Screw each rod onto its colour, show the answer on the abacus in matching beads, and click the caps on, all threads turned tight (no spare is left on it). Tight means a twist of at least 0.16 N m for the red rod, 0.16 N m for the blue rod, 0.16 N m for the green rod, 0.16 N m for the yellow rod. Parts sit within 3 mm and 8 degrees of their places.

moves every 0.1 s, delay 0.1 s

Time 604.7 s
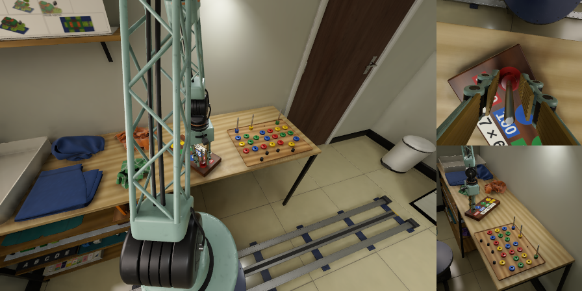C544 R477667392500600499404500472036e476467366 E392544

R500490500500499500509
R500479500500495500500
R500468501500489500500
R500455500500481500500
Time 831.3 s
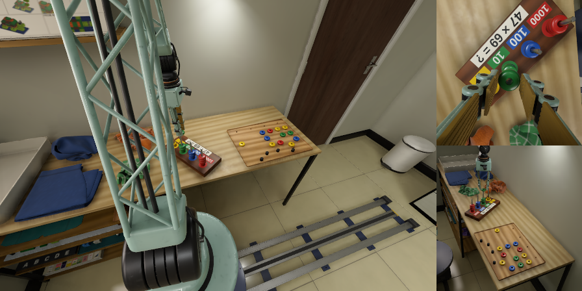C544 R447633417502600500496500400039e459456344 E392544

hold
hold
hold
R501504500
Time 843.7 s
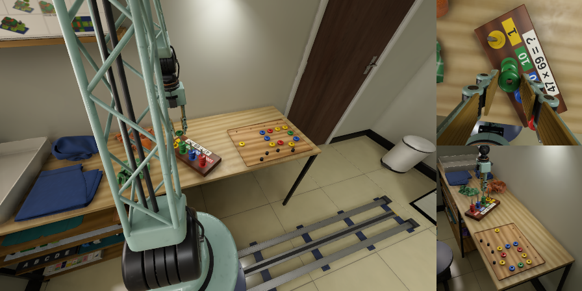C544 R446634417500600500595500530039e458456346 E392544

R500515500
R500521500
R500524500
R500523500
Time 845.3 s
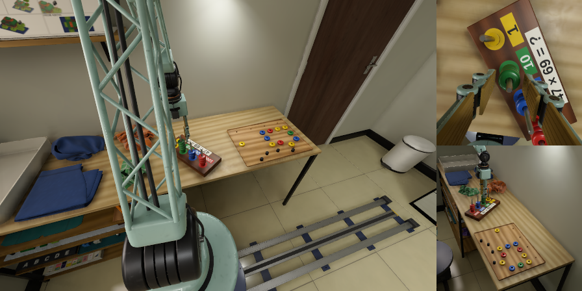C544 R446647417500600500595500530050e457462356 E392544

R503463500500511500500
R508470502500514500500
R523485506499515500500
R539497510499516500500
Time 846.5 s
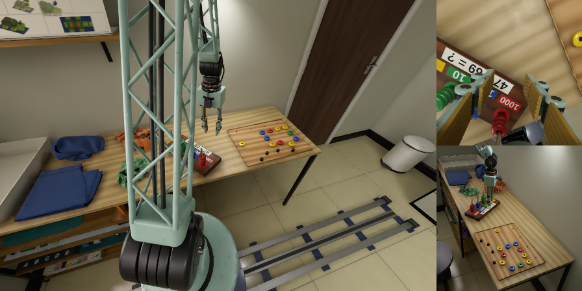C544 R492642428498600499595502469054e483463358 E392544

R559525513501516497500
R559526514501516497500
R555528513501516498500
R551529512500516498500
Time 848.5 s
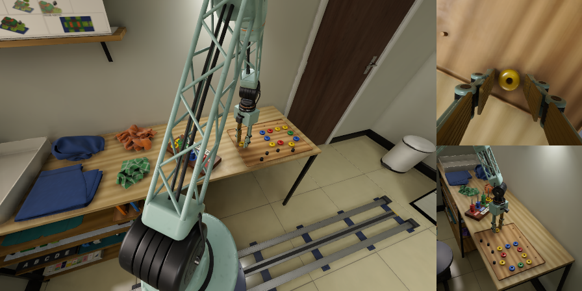C544 R537674438500600499561500421054e514488382 E392544

R500501500
hold
R500500500500501500460
R500500500500501500460
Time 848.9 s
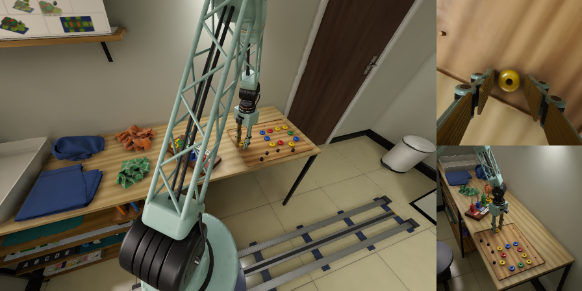C544 R537675438500600500561500421054e514488383 E392544

R500500500500500500460
R500500500500499500460
R500500500500500500490
R500500500500500500490
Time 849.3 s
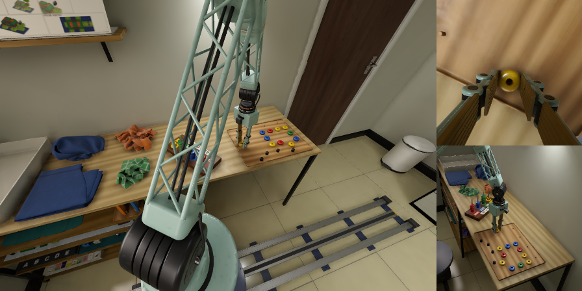C544 R537675438500600500561500421039e514488383 E392544

R500500500500500500490
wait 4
R500494500
R499487500
R494477499500499500500
R487470499500497500500
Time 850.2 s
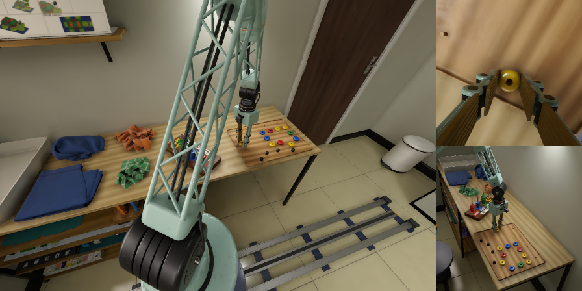C544 R537672438500600500561500421039e514487382 E392544

R472466498500493500500
R459466497499488500500
R450468497499484500500
R446470496499483501500
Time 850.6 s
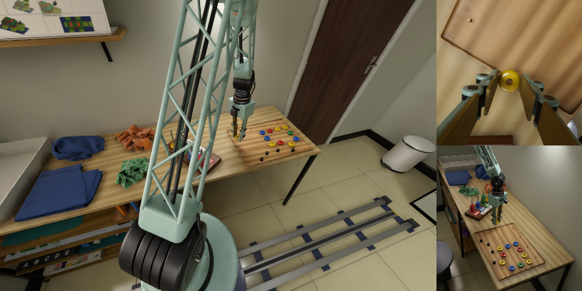C544 R526659437501600501569500427039e504477374 E392544

R444473495499482502500
R443475495499482502500
R442476495499482502500
R442478495499482502500
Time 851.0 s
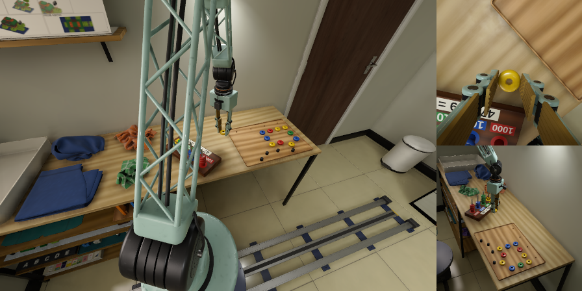C544 R503647435502600501585499447039e488468365 E392544

R441480495499481502500
R440481495499481502500
R440482496499481502500
R440483496499482502500
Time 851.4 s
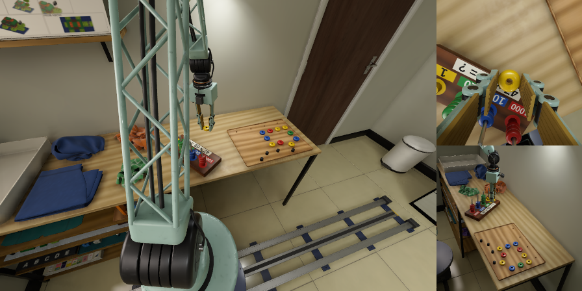C544 R479638433502600501596498472039e474462358 E392544

R439486496499482503500
R439488495499481503500
R441492495499481502500
R444496496499482502500
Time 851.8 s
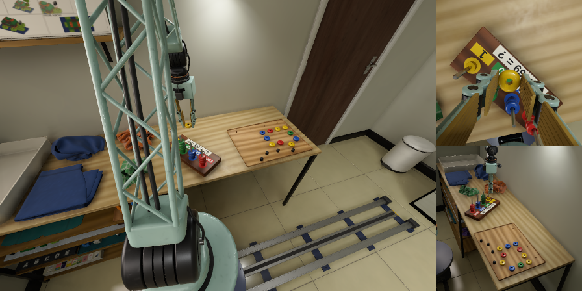C544 R453632431502600501600498498039e461459352 E392544

R453502497499483502500
R465507498499484503500
R478510499499488503500
R488509499500492502500
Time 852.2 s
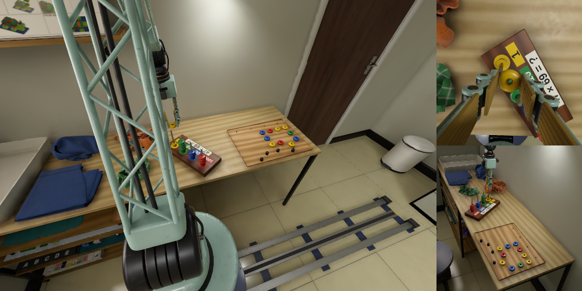C544 R434632430502600500597498523039e452460352 E392544

R495505500500496502500
hold
hold
hold
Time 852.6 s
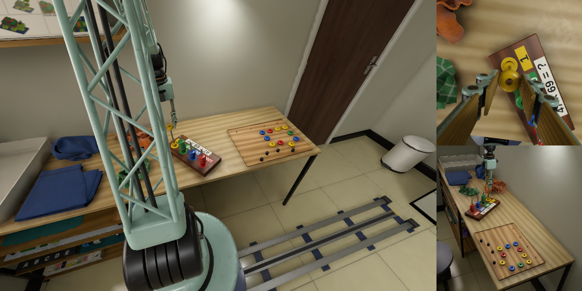C544 R431634429500600500595500530039e450461353 E392544

R500505500
R500509500
R500514500
R500518500
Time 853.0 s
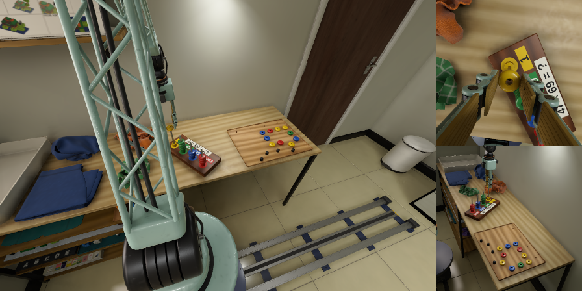C544 R431636429500600500595500530039e450462355 E392544

R500527500
R500534500
R500538500
R500536500
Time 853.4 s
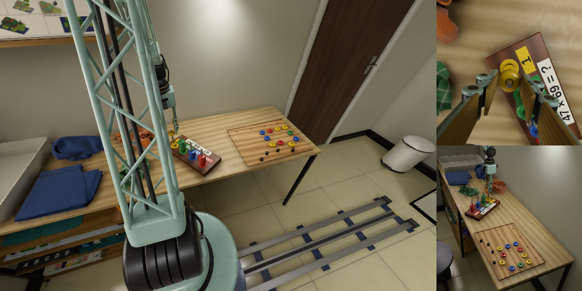C544 R431646429500600499595500530039e448467362 E392544

R500530500
R500524499
R500515499
R500509500501500500510
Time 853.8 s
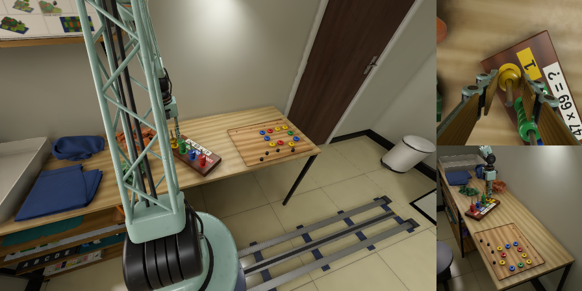C544 R431660429500600500595500530039e446473372 E392544

R500503500
R500501501500500500500
hold
R500500500
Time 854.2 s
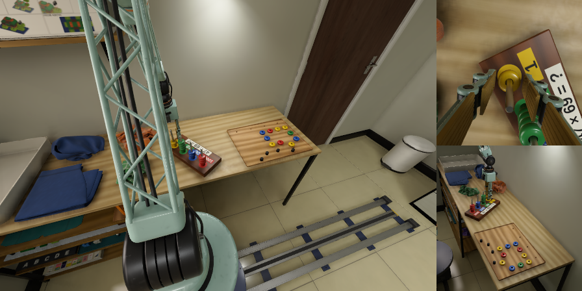C544 R431662429500600500595500530050e445475373 E392544

hold
hold
hold
R500494500
R500486500500500500504
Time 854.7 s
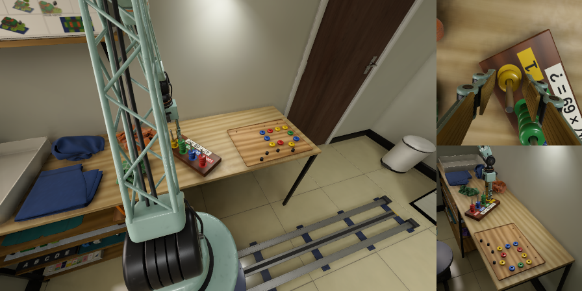C544 R431662429500600500595500530050e445475373 E392544

R500473500500501500500
R500463500500502500500
R500454500500504500500
R500452500499505500500
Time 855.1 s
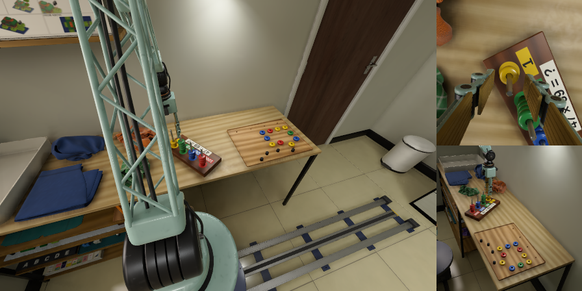C544 R431649430500600501596500528054e447469366 E392544

R502458500499506500500
R507467501499507500500
R522478501499507499500
R537488502499507499500
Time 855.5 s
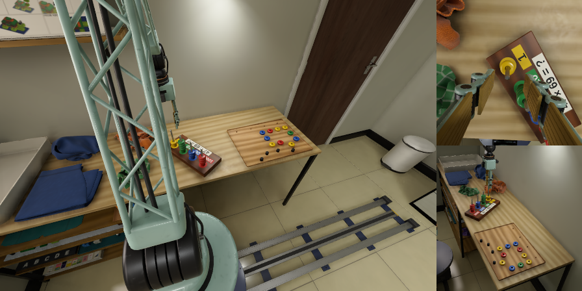C544 R433633430500600501598500519054e451461353 E392544

R551496503499507500500
R559501503500507500500
R562505503500507499500
R562507502500508499500
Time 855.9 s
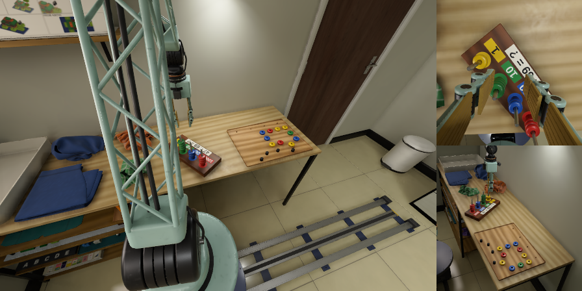C544 R454631431499600500600501509054e461459352 E392544

R561508503500508498500
R562509502500507498500
R562510503500507497500
R561511503500507497500
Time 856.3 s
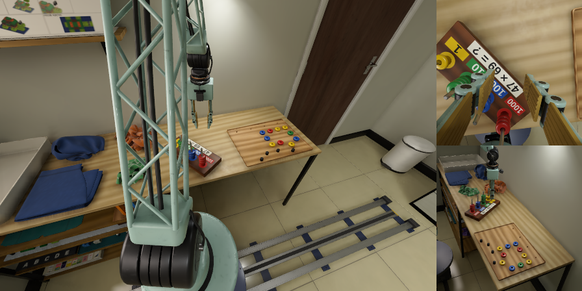C544 R480634432498600500600502499054e475460354 E392544

R561512503500507497500
R562513503500508498500
R561514503500508498500
R561513503500507497500
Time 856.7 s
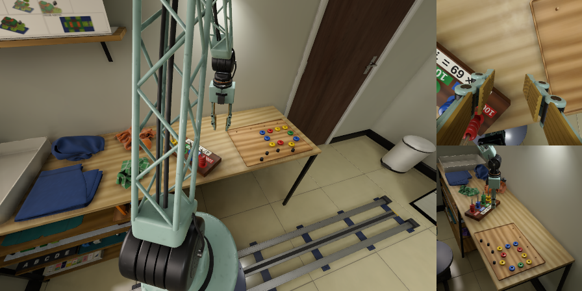C544 R505639433498600500599502488054e488464358 E392544

R561515503500507497500
R561515504500507497500
R560516503500507498500
R560516503500507498500
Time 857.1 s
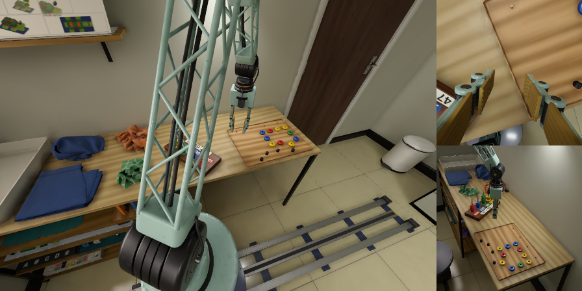C544 R531645435498600500597502478054e503469363 E392544

R560518502500508497500
R560519503500508497500
R559520504501507497500
R559521503501507498500
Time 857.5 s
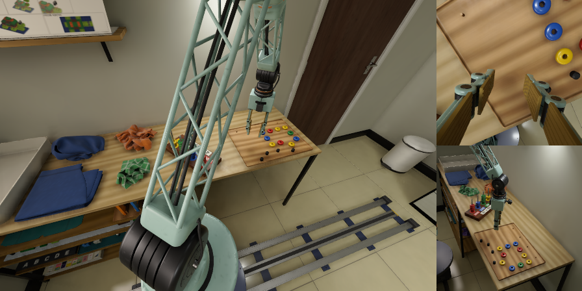C544 R556652436498600499594502467054e519477368 E392544

R555521503501507498500
R551521503500507498500
R542521502500506497500
R532519502500504497500
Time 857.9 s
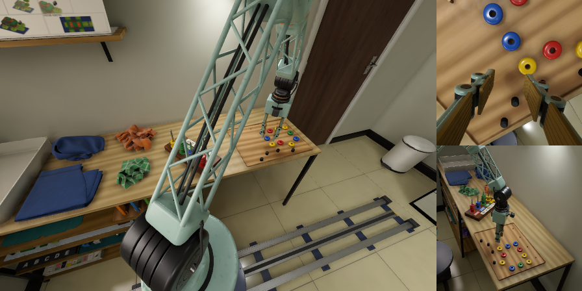C544 R578660437498600499591502458054e534487371 E392544

R520514502501503497500
R511511501501502498500
hold
R502502500
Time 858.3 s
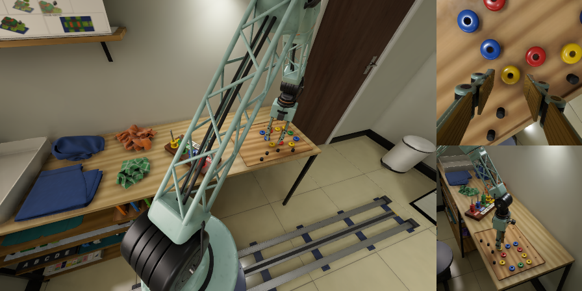C544 R586666437499600500589501454054e541493374 E392544

hold
hold
R500506500
R500511500
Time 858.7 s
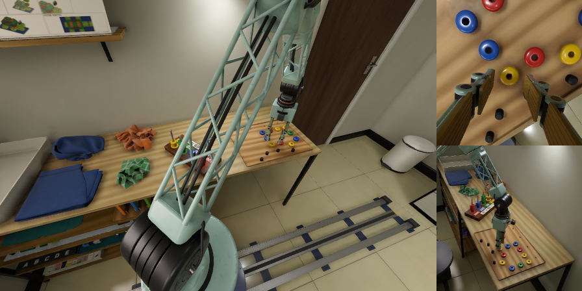C544 R586666437500600500589500454054e541493374 E392544

R500518501
R500519500
R500515500
R500509500
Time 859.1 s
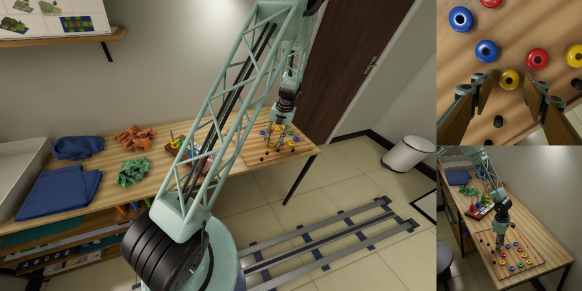C544 R586673437500600500589500454054e542497376 E392544

R500504500
hold
hold
R500500500500500500460
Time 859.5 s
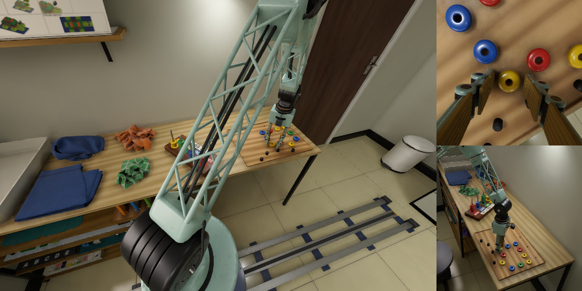C544 R586675437500600500589500454054e543498377 E392544

R500500500500500500460
R500500500500500500460
R500500500500500500460
R500500500500500500490
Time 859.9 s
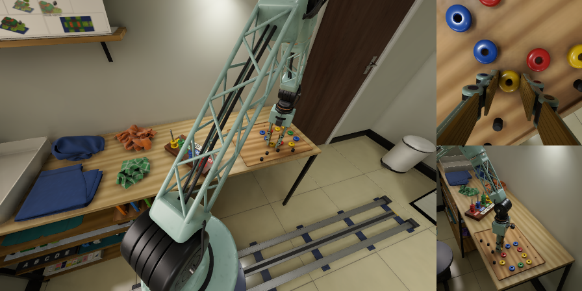C544 R586675437500600500589500454039e543498377 E392544

R500500500500500500490
R500500500500500500490
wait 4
R500494500
R499486500
R493477499
R484473499500499500500
R468470499499497500500
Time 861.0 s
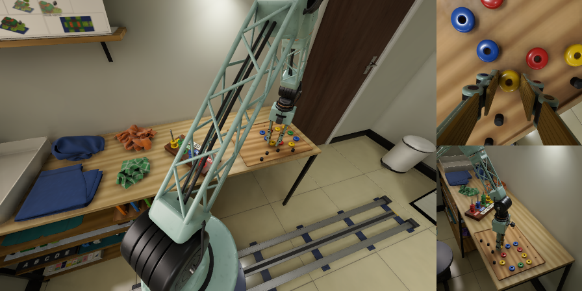C544 R585670437500600501589500454039e541495375 E392544

R453471498499495500500
R443473497499493500500
R440475497499491501500
R439478497499491502500
